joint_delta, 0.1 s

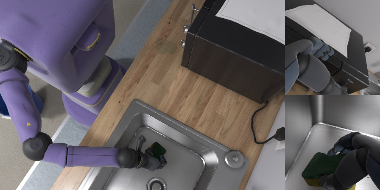R joints 89 40 -104 70 86 -36 54, 658 -246 824, -10 45 -89, 96 -18 -20, 39, tips 17 12 106, 26 66 107, 7 67 107. L joints 65 52 -9 120 70 -87 106, 521 271 1222, 37 -84 -39, -84 -48 25, 83, tips 17 11 104, 26 -92 107, 7 -92 107. Torso joints 292. Camera 724 -323 1878, -22 25 -94, 86 51 -7

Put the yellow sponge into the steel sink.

R460480507455504528474485t500508500i500496499m500496499 L500500500500501500500500
